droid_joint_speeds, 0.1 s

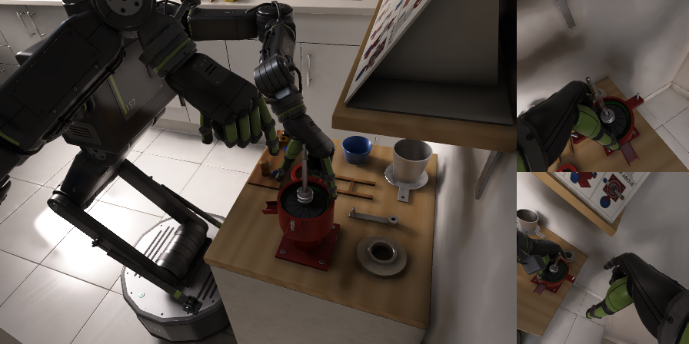R joints 113 54 -76 105 -97 94 -129, 482 -235 374, 0 2 -100, 100 0 0, 63, tips 15 -7 124, 15 99 125, 6 44 75, -10 40 66, -21 39 60. L joints 89 13 -88 88 60 -60 80, 543 -109 180, -6 -37 -93, -99 16 0, 72, tips 15 12 123, 15 -106 123, 6 -43 74, -10 -40 66, -21 -39 59. Torso joints 342. Base. Camera 687 -588 686, -34 66 -68, 92 37 -10

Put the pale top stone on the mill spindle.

[-0.49, -0.10, -0.18, -0.14, -0.30, -0.58, 0.09, 0.45, 0.000, -0.025, -0.002, 0.000, 0.033, -0.002, 0.000, 0.000, 0.000, 0.000, 0.000, 0.000, 0.000, 0.000, 0.000, 0.15, 0.37, 0.10, 0.51, 0.06, -0.37, 0.07, 0.25, 0.000, 0.000, 0.000, 0.000, 0.000, 0.000, 0.000, 0.000, 0.000, 0.000, 0.000, 0.000, 0.000, 0.000, 0.000, 0.041, 0.000, 0.000, 0.00]
